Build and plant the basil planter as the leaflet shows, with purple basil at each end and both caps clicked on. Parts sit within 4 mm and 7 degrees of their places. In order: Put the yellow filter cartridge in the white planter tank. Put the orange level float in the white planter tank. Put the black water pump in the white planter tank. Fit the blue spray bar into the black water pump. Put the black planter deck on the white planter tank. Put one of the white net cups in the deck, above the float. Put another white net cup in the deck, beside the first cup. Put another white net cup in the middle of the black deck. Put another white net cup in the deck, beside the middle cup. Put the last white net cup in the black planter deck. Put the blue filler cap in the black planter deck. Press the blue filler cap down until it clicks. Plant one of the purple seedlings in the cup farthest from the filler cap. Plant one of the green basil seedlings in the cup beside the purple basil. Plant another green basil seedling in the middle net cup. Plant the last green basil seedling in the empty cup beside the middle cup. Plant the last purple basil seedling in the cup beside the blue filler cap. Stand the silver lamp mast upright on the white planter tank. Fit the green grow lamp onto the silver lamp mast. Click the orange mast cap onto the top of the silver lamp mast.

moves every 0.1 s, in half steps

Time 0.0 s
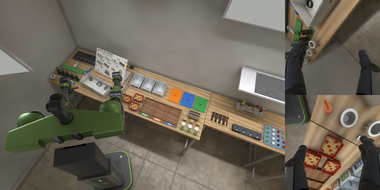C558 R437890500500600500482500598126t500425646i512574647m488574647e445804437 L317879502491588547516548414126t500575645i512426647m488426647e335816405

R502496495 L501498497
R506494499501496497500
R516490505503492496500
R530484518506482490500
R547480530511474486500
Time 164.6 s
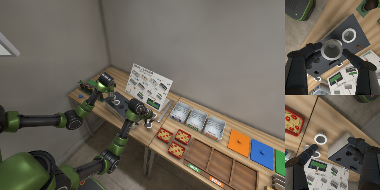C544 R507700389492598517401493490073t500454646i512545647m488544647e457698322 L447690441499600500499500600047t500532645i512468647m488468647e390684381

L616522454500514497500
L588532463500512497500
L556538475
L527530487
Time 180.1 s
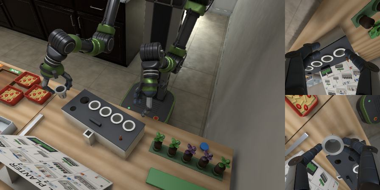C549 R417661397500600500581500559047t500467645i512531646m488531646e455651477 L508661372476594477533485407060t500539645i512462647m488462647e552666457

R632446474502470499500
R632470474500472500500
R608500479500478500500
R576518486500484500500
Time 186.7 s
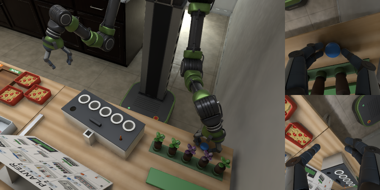C549 R405660437508599489583499556060t500461645i512538646m488538646e451667503 L582693345500600500574500433042t500530645i512471647m488471647e574660440

Lt500495500i500506500m500505500
Lt500496500i500506500m500505500
Lt500496500i500506500m500505500
Lt500501500i500501499m500505500
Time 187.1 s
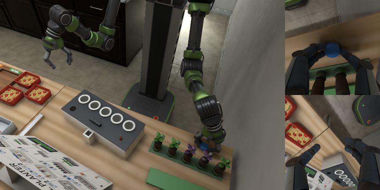C549 R405661437508599489583499556060t500461645i512538646m488538646e451667503 L582693345500600500574500433032t500525645i512476647m488476647e574660440

Lt500501500m500505500
Lt500497499i500504499m500502499
Lt500491498i500507499m500503499
Li500506499m500502499
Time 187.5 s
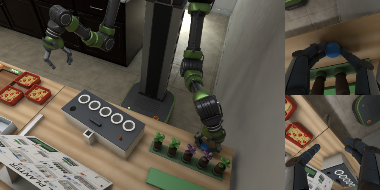C549 R405661437508599489583499556060t500461645i512538646m488538646e451667503 L582693345500600500574500433031t500526645i512478647m488478647e574660440

L499496503t500491498i500507499m500504499
L499480503500502500500i500507498m500505498
L497460504i500508498
L485430505500508500500
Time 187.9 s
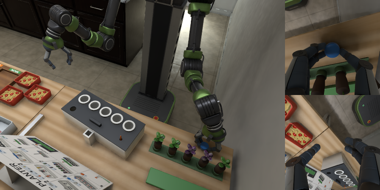C549 R405661437508599489583499556060t500461645i512538646m488538646e451667503 L582691345500600500574500432030t500524645i512477647m488478646e574660440

L469408509500514500500
L440396515500518500500m500506499
L414398521500520500500t500492498
L392408525500522500500i500509497
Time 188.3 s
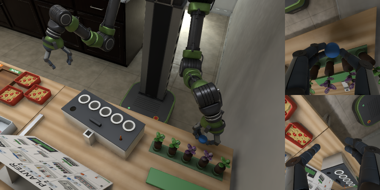C549 R405660437508599489583499556060t500461645i512538646m488538646e451667503 L574676347500600500568500426030t500524645i512477647m488478647e571658438

L378420530500522500500t500491497m500506498
L369432533500522500500
L364442533501522502500
L360450533501522502500i500509497
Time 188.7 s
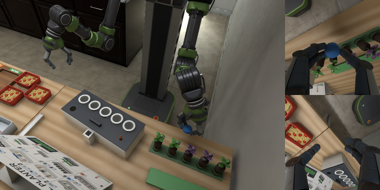C549 R405661437508599489583499556060t500461645i512538646m488538646e451667503 L554665351501600500558499419029t500524645i512478647m488478646e562655436

L358458534503522501500i500510497m500507498
L356464535502522499500t500490497
L356468535500522500500
L356474535500522500500
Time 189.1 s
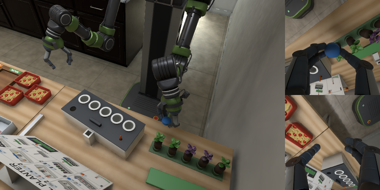C549 R405661437508599489583499556060t500461645i512538646m488538646e451667503 L532659356501600500548500412029t500524645i512478647m488478646e552652436

L356478535500522500500
L353480534501522502500
L353484534501522502500
L353486534501522502500
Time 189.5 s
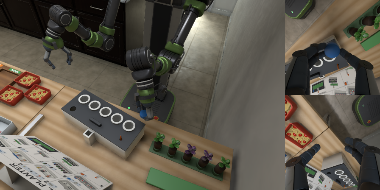C549 R405661437508599489583499556060t500461645i512538646m488538646e451667503 L508656362501600501537500407029t500524645i512478647m488478646e540648438

L354490535500522500500
L354492535498524501500
L354494535498524501500
L354498535501522502500
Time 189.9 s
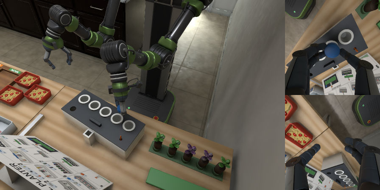C549 R405661437508599489583499556060t500461645i512538646m488538646e451667503 L485654367501600500525500403029t500524645i512478647m488478646e529642440

L354502535501522502500
L356506535501522502500
L356510535498522501500
L356514535498522501500
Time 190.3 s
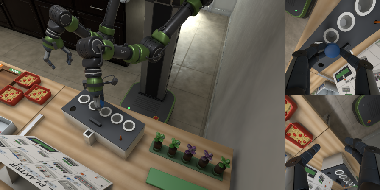C549 R405661437508599489583499556060t500461645i512538646m488538646e451667503 L462655372502600501513501401029t500524645i512478647m488478646e518634442

L356520535498522501500
L362528534499522503500
L374538530499522503500
L406548523499518503500
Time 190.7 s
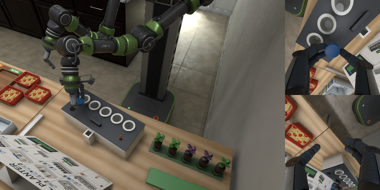C549 R405661438508599489583499556060t500461645i512538646m488538646e451667503 L439660377502600500501500400029t500524645i512478647m488478646e507620444

L441550516499512503500
L473538509
hold
L501508502
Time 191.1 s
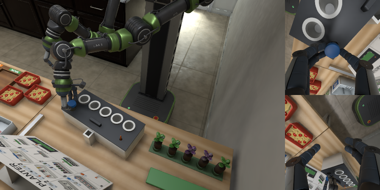C549 R405661438509599489583499556060t500461645i512538646m488538646e451667503 L431667379501600500496500400029t500524645i512478647m488478646e503613445

hold
hold
hold
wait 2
L507496501
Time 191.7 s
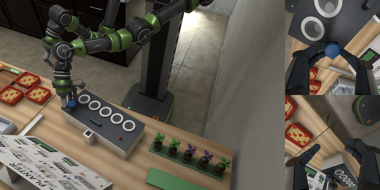C549 R405661438509599489583499556060t500461645i512538646m488538646e451667503 L431667379501600500496500400029t500524645i512478647m488478646e503613445

L510496502
hold
hold
L505498502
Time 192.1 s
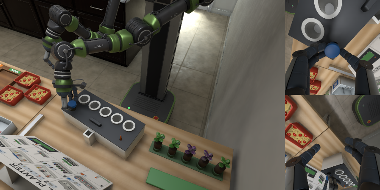C549 R405661438509599489583499556060t500461645i512538646m488538646e451667503 L431667379501600500496500400029t500524645i512478647m488478646e504614445

hold
Li500511496
hold
L503500501
L504506498502502499500
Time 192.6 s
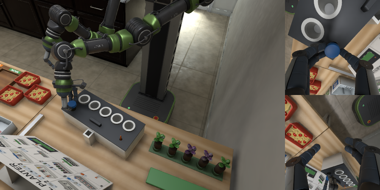C549 R405661438509599489583499556060t500461645i512538646m488538646e451667503 L431667379501600500496500400029t500524645i512478646m488478646e504614445

L503512496
L504516496
L504516498
L505518502
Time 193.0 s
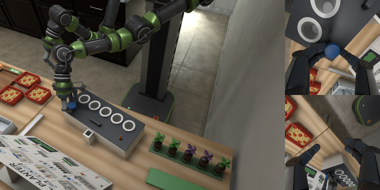C549 R405661437509599489583499556060t500461645i512538646m488538646e451667503 L431669378502600501495501400029t500524645i512478646m488478646e503611444

L505514502500500500500
hold
L505504502
hold
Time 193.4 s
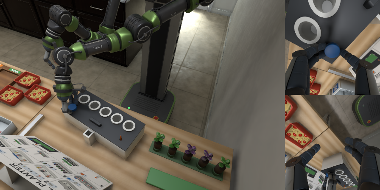C549 R405661438509599489583499556060t500461645i512538646m488538646e451667503 L431671378502600501495501400029t500524645i512478646m488478646e503609444

L506500504
hold
hold
hold
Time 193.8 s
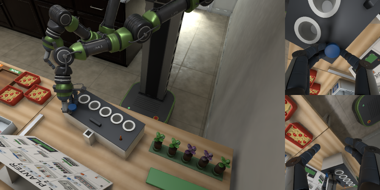C549 R405661438509599489583499556060t500461645i512538646m488538646e451667503 L431671378502600501495501400029t500524645i512478646m488478646e503609444

Lt500494499i500507498m500504499
L506500504500502500500t500499500i500502500m500501500
Lt500501500i500499500m500499500
Lt500502500i500498500m500498500
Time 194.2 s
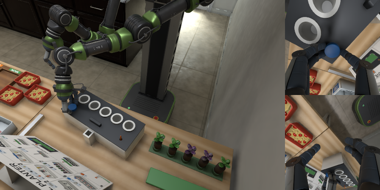C549 R405661438509599489583499556060t500461645i512538646m488538646e451667503 L431671378502600501495501400031t500525645i512476647m488477646e503610444

L505492502t500504500i500497500m500496500
L505482502500498500500t500504500i500496500m500495500
L506474504t500504500
L508472507499498503500t500502500i500497500m500496500
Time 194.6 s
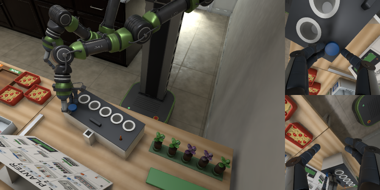C549 R405661437509599489583499556060t500461645i512538646m488538646e451667503 L431669378502600501495501400040t500529645i512473647m488473646e503610444

L508480507
L508488507499500503500
Li500499500
hold
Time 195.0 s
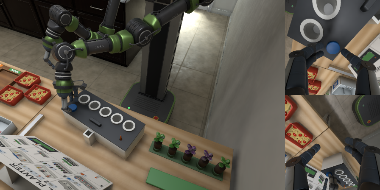C549 R405661438509599489583499556060t500461645i512538646m488538646e451667503 L432667378500600500496500400042t500530645i512471647m488471646e504614445

hold
L504498503
Lt500497500i500504500m500504500
L504500503t500496500i500505500m500505500
Li500505500
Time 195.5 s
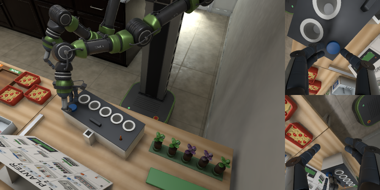C549 R405661438509599489583499556060t500461645i512538646m488538646e451667503 L432667378500600500495500400036t500527645i512474647m488474646e504614445

L505502502t500496500i500505500m500505500
Lt500496500i500505500m500505500
Li500505500
Lt500496500i500505500m500505500
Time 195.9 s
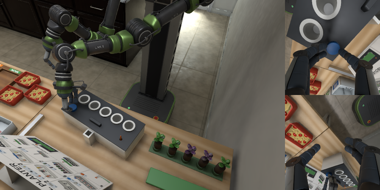C549 R405661438509599489583499556060t500461645i512538646m488538646e451667503 L432668378500600500495500400026t500523645i512480647m488479646e504615445

Lt500496500i500505500m500505500
Li500505500
Lt500496500i500505500m500505500
Lt500496501i500505500m500505500
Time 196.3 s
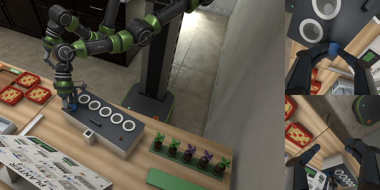C549 R405661438509599489583499556060t500461645i512538646m488538646e451667503 L432668378500600500495500400017t500519645i512485647m488484646e504615445

Li500505500
L504498503t500496500i500505500m500505500
L503504501t500495500i500505500m500505500
L501512502t500494500i500505500m500505500
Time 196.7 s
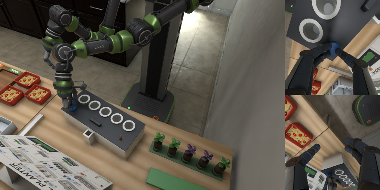C549 R405661438509599489583499556060t500461645i512538646m488538646e451667503 L432668378500600500496500400007t500514646i512491647m488490647e504614445

L501518502t500495500i500505500m500505500
L504524503t500495500i500505500m500505500
L504532504500500500500t500495500m500504500
L504538504t500495500i500502500
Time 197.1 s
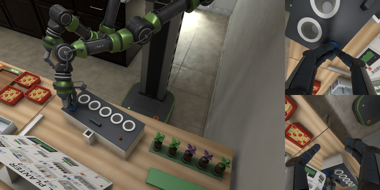C549 R405660438508599489583499556060t500461645i512538646m488538646e451667503 L431668377500600499496499400000t500510646i512496646m488495646e504612444

L504542504t500498500m500500501
L505546506t500489495i500508496m500508496
L505550506t500480489i500517492m500516492
L506552508t500473483i500521488m500521488
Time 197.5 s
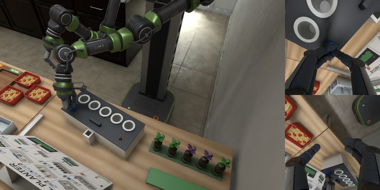C549 R405660438508599489583499556060t500461645i512538646m488538646e451667503 L431669376499600497496497400000t500505642i512500644m488500644e503611444

Lt500476486i500518490
Lt500478487m500516491
Li500515492m500515492
hold
hold
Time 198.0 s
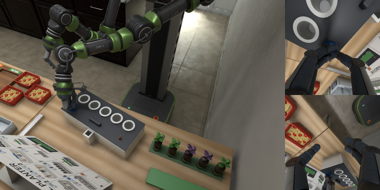C549 R405660438508599489583499556060t500461645i512538646m488538646e451667503 L431669377499600497496497400000t500503641i512502642m488502643e503611444

L506530508504500500500t500482491i500512494m500512494
L505514506502500499500t500494498i500501499m500501499
L504498504t500507503i500488503m500488503
L504484503500500500500t500512505i500484504m500484504
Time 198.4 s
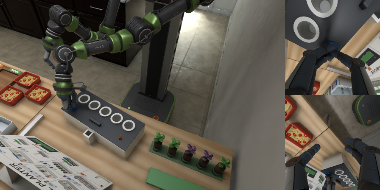C549 R405661438509599489583499556060t500461645i512538646m488538646e450667503 L431669377500600498496498400000t500505641i512498643m488498643e504613445

L503482501i500486504
Lt500510503i500489503
R504496504498500501500 Lt500505501m500495501
Lt500502500i500498500m500498500
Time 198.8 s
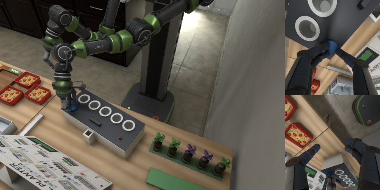C549 R405660438508599489583499556060t500461645i512538646m488538646e450667503 L431667377499600498496498400013t500516645i512486647m488486647e504614445

hold
hold
Lt500504500i500495500m500495500
Lt500513500i500487500m500487500
Lt500519500i500481500m500481500
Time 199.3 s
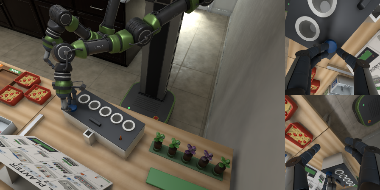C549 R405661438508599488583500556060t500461645i512538646m488538646e451667503 L431667377499600498496498400022t500520645i512481646m488481646e504614445

hold
Li500490500m500490500
hold
hold
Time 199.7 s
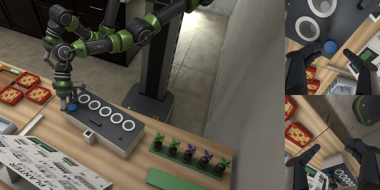C549 R405661438508599488583500556060t500461645i512538646m488538646e451667503 L431667377499600498496498400052t500535645i512466646m488466646e504614445

L504498504501500497500
L506500504504500496500
L505506506
L507512505505500497500
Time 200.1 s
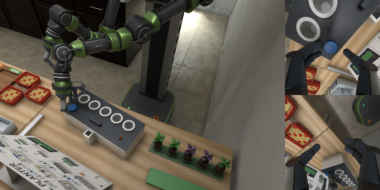C549 R405661438508599488583500556060t500461645i512538646m488538646e451667503 L431668377501600500496500400053t500536645i512466646m488466646e503611444

L507520505
L506518504
L506514504
hold
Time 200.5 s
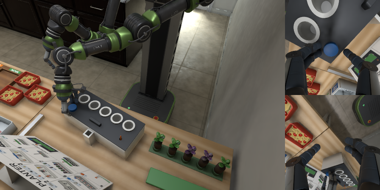C549 R405661438508599488583500556060t500461645i512538646m488538646e451667503 L431671377502600501496501400053t500536645i512466646m488466646e503608444

R503498501
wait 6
Lt500492500i500508500m500508500
Lt500488500i500512500m500512500
Lt500488500i500512500m500512500
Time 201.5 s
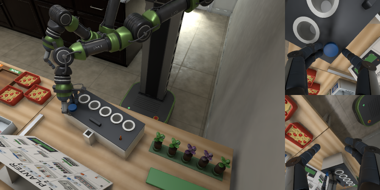C549 R405661438508599488583500556060t500461645i512538646m488538646e451667503 L431671377502600501496501400042t500530646i512471647m488471647e503608444

L506500504t500498500i500512500m500512500
L506500504t500500499i500501499m500500499
Lt500497499i500502499m500501499
Lt500492498i500504498m500503498
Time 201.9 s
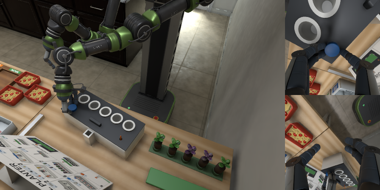C549 R405661438508599488583500556060t500461645i512538646m488538646e451667503 L431671378502600501496501400033t500526645i512475647m488476646e503608444

Lt500491497i500506498
Lt500491497i500509497m500508498
Lt500492498i500510498
hold
Li500509498
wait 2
L506492504
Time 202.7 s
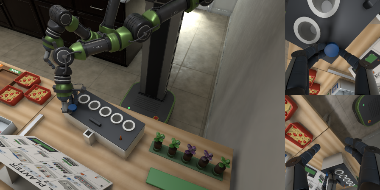C549 R405661438508599488583500556060t500461645i512538646m488538646e451667503 L431671377502600501496501400029t500523644i512476646m488477646e503608444

L506486504
L506484504
hold
hold
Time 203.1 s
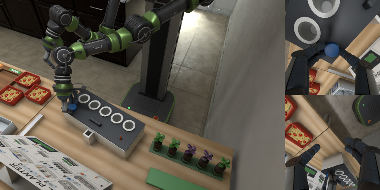C549 R405661437508599488583500556060t500461645i512538646m488538646e451667503 L431670377502600501496501400029t500523645i512476646m488478646e503610444

hold
hold
hold
L504502503
L504506503
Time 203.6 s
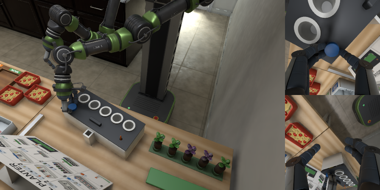C549 R405661438508599488583500556060t500461645i512538646m488538646e451667503 L431670377502600501496501400029t500523645i512476646m488478646e503610444

L504506503
hold
hold
hold
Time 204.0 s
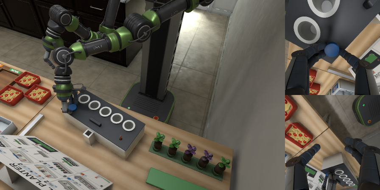C549 R405661438508599488583500556060t500461645i512538646m488538646e451667503 L431671377502600501496501400029t500523645i512476646m488478646e502608444

hold
L505496502500502500500t500496499i500504499m500503499
Lt500501500i500501500m500501500
Lt500502500i500499500m500499500
L504494503498502501500t500503500i500498500m500497500
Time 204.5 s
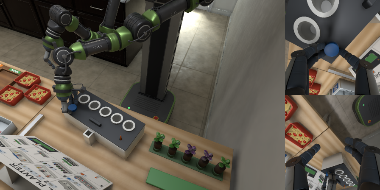C549 R405661438508599488583500556060t500461645i512538646m488538646e451667503 L431671377502600501495501400032t500525645i512474647m488476646e502608444

L506480504498500501500t500504500i500496500m500496500
L510466502500498500500t500508500i500492500m500492500
L530454494500496500500t500510500i500491499m500490500
L557450485500496500500t500508501i500493500
